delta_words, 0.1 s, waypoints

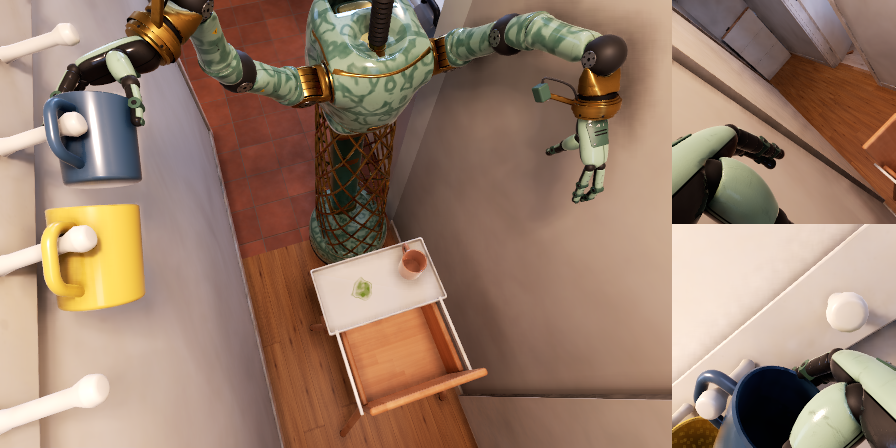R -261 356 275, 9 9 -99, -99 7 -8, 78, tips 11 -7 103, 17 87 105, 3 80 106. L 417 600 359, 0 100 0, -30 0 95, 81, tips 13 10 103, 18 -89 104, 3 -90 105. Camera 1974, 1 92 40, 100 -2 0

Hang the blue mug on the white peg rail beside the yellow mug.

R left 8 down 2 near 2 tipaway 0 close 15t503527502i499469503m502483499 L up 1 near 1 tipaway 0
